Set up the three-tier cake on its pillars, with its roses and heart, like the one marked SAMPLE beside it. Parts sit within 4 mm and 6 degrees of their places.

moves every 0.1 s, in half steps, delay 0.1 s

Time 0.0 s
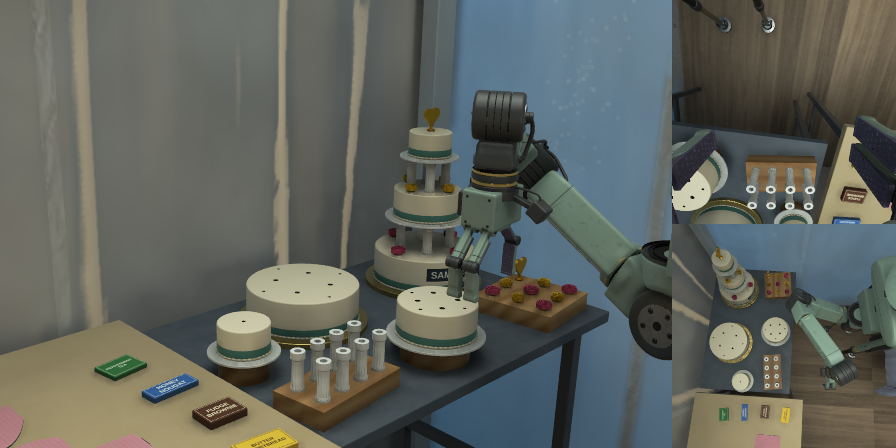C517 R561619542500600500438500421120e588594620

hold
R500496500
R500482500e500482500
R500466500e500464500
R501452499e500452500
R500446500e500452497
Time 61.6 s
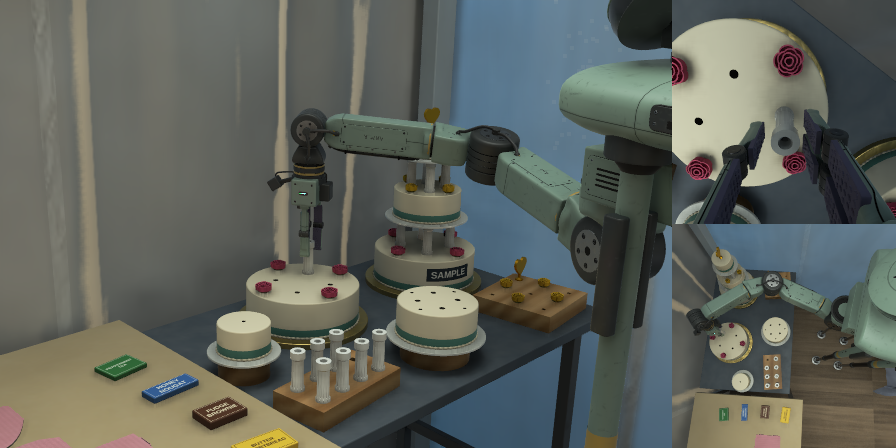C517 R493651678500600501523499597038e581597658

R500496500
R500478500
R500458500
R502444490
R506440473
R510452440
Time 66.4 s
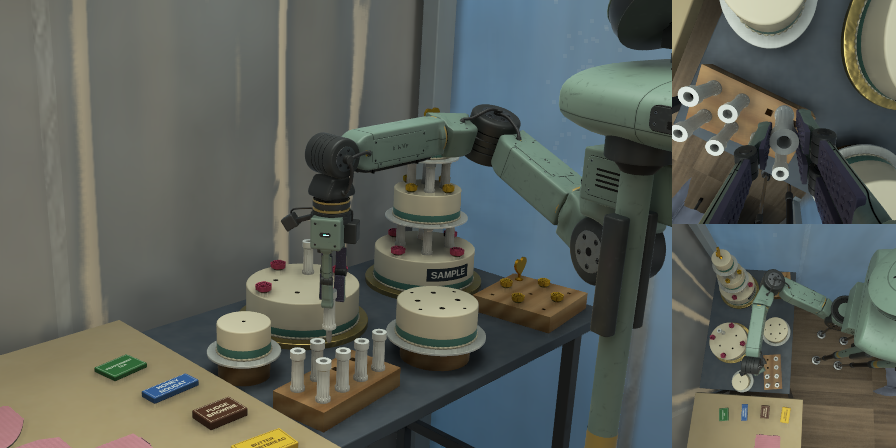C517 R503645606500600500523500597023e580586654

R458470597
R458474600
R458476600
R458478600
R457478601
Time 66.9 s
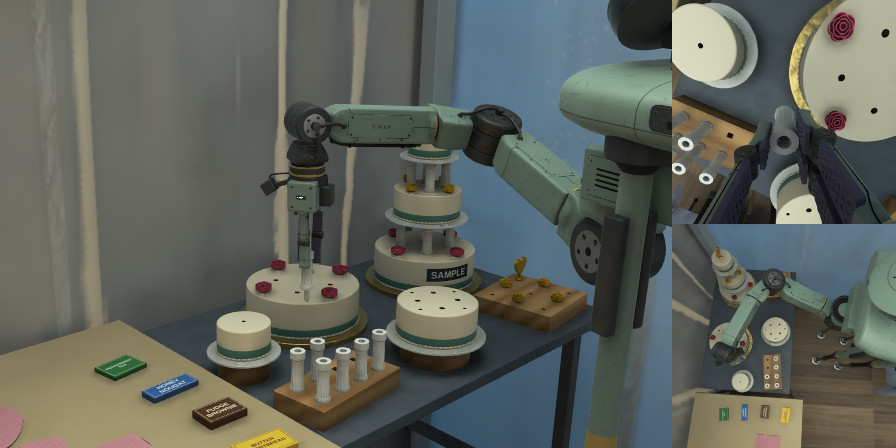C517 R492637632501600499523501597023e578587653

R457484601
R457492604
R458504600501500501500
R463516590
R468526572
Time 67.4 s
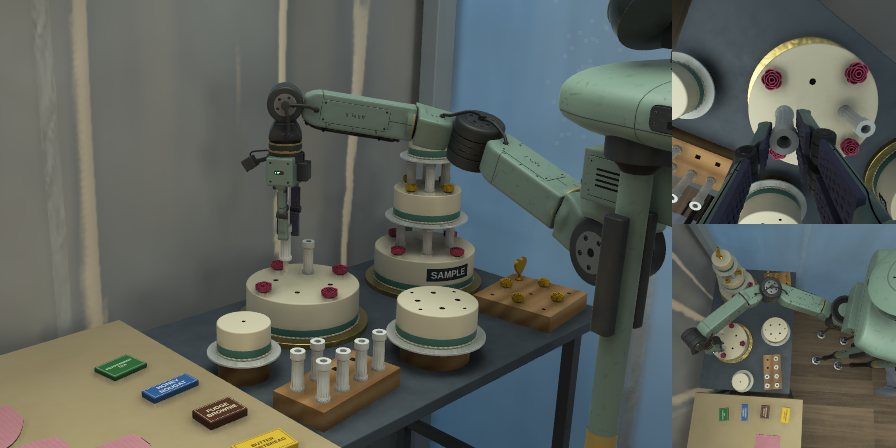C517 R481635658501600499523501597023e568590648

R479532543
R489528521
hold
hold
hold
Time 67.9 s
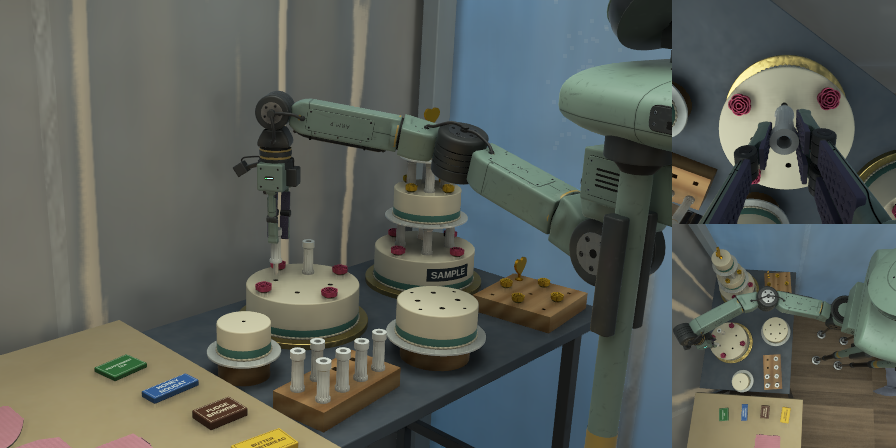C517 R478641667500600499523500597023e564594646

hold
R500508500
R500514500
R500520500
R499522501
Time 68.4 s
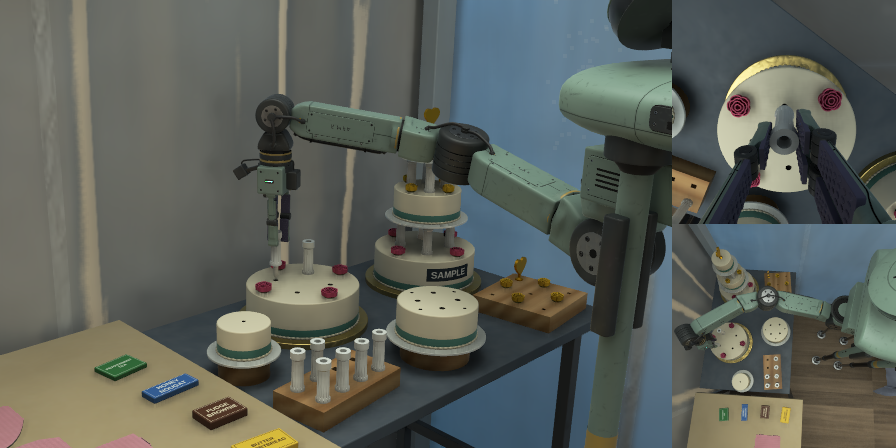C517 R477643666500600500523500597023e565595647

R500528500
R500530500
R500528500
R500524500
R500514500
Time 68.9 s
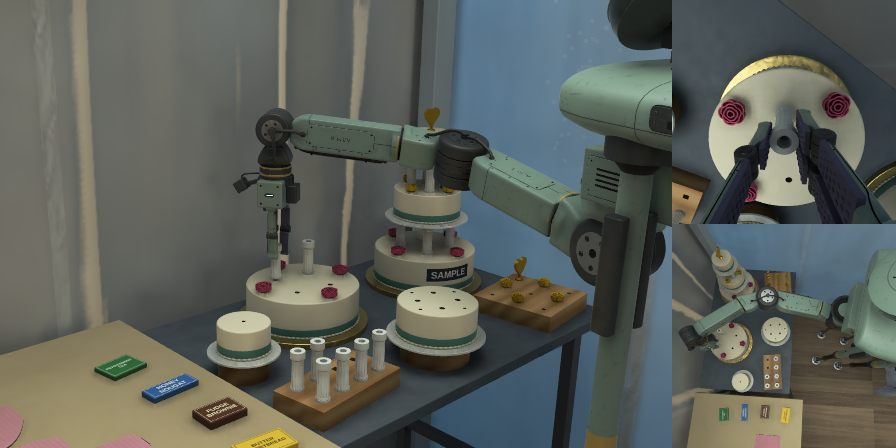C517 R478651667500600500523500597023e565598649

R500504500
hold
hold
R500500500500500500515
hold
hold
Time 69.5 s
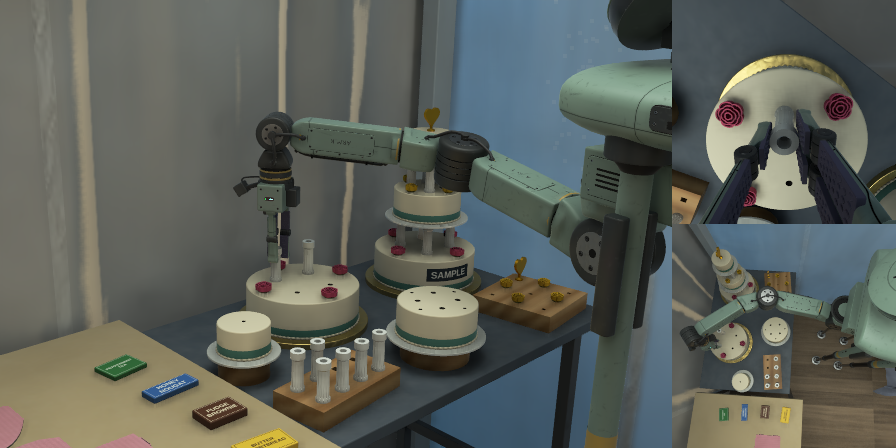C517 R477651667500600500523500597028e565598649

hold
hold
hold
R500490500
R500472500
R502454496
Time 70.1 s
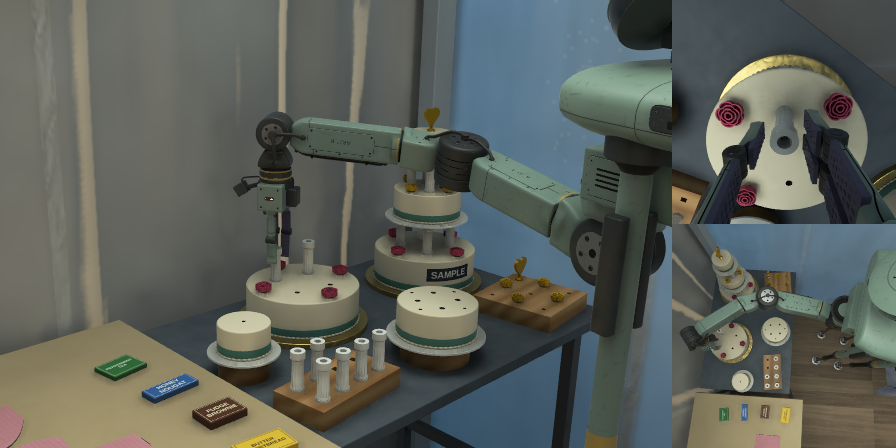C517 R477649667500600500523500597038e565597648

R506444492
R517446474
R535456449
R550472427
R556486419
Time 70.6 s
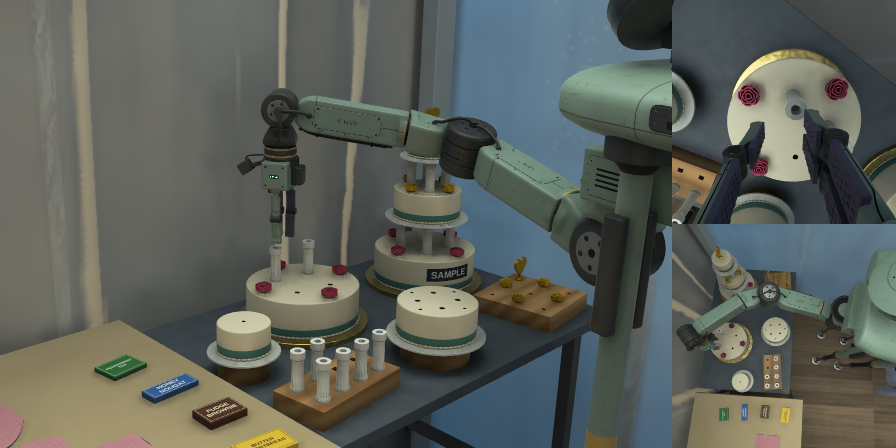C517 R483637659500600500523500597038e573589652

R558498412
R561506410
R561512410
R560516411e539500516
R560518411
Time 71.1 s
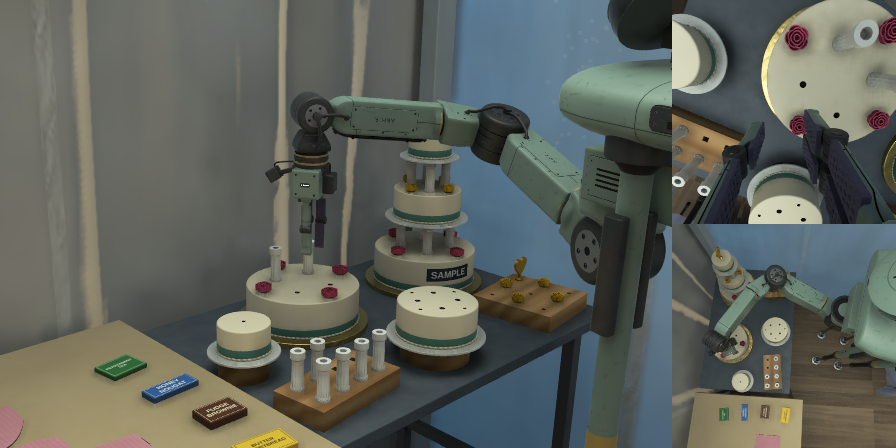C517 R498637636500600501523499597038e587586657

R560522411
R559522414
R560526411
R558528412
R558530412
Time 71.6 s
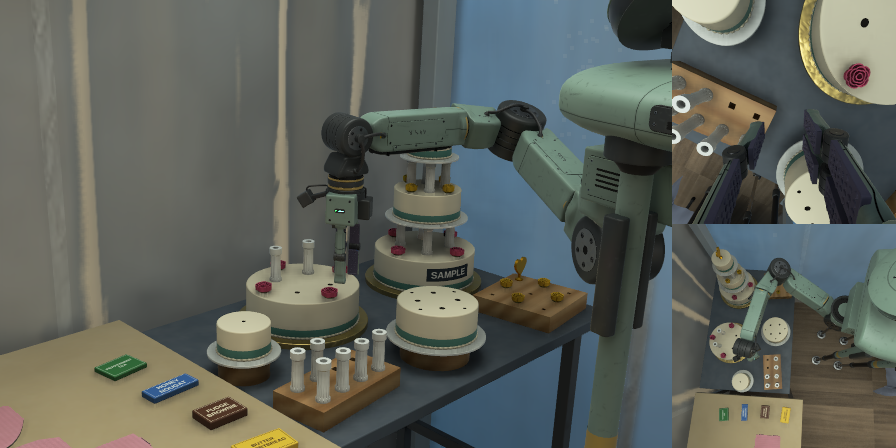C517 R514643614500600501523499597038e593585659

R555534421
R549544426
R535544447
R521542467
R509528486
